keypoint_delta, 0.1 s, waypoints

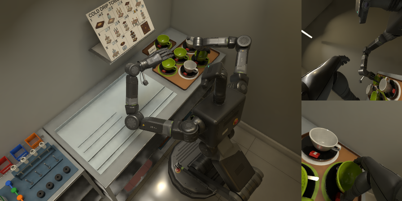R 411 1213 1320, 2 100 2, 73 -3 68, 96, tips 15 -10 124, 21 108 122, 4 103 126, -13 99 122, -28 100 104. L 79 936 961, 50 60 63, -72 69 -8, 96, tips 15 24 117, 21 -117 117, 3 -118 118, -12 -118 115, -28 -115 94. Base. Camera 1284, 0 81 58, 100 0 0

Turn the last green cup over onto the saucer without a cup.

R502504502506496503488502488t500525504i498486504m501486500r501498500l500500500 L500501499503497501496503501t500500500i500500500m500500500r500500500 B500500500
